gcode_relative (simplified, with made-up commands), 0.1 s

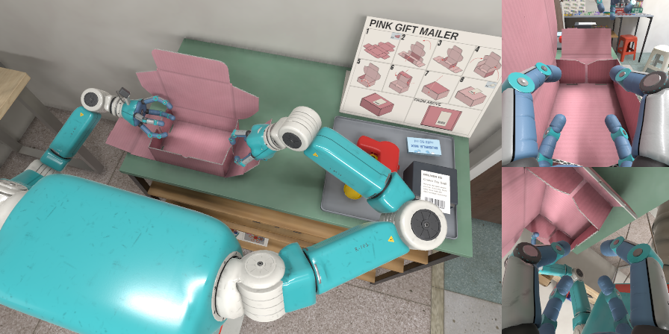R 360 -139 1012, 7 62 -78, -99 10 0, 47, tips 0 -30 123, 30 0 123, 0 30 123, -30 0 123. L 424 123 942, 3 -99 -12, -71 -11 70, 71, tips 0 42 123, 42 0 123, 0 -42 123, -43 0 123. Base. Camera -16 -289 1723, 42 15 -90, 29 -96 -2

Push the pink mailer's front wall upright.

T1 G91 G1 X10.3 Y-25.6 Z-1.9 A1.3 B1.3 C-0.3 S46.7
T2 G91 G1 X0.4 Y-1.9 Z0.2 A0.0 B0.0 C0.0 S80.1
